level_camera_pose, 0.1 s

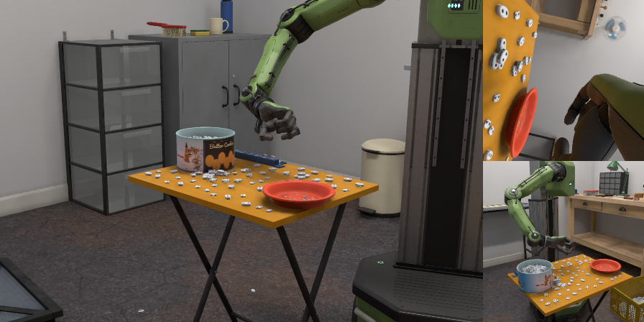R 90 331 1572, -26 38 -89, 93 -13 -33, 11, tips 17 29 106, 17 65 107, 6 44 74, -10 40 66. Base. Camera 444, 0 24 97, 100 -1 0
R522583643474538411593487467011t500500500i500500500m500500500r500500500 B500500500

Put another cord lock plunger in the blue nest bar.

R519582642478560423589482459011
